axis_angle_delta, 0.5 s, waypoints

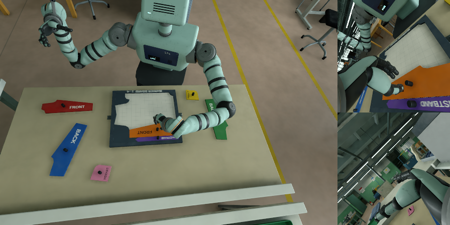R 374 -351 1222, 39 92 10, 92 -40 3, 81, tips 13 -10 103, 18 89 104, 3 89 105. L 485 86 902, 6 -11 -99, 68 73 -4, 24, tips 12 -21 104, 19 -58 106, 5 -58 105. Base. Camera 833 121 1692, -48 -1 -88, -22 97 11

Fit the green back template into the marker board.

right position: -0.1 0.0 4.4; rotation: 0.78 -0.34 -0.52 0.3
left position: 0.0 0.0 1.2; rotation: 0.09 0.99 -0.07 0.2; gripper: 2.4; thumb: 0.0 0.0 0.1; index: 0.0 0.0 0.0; middle: 0.0 0.0 0.0
base: 0.0 0.0 0.0
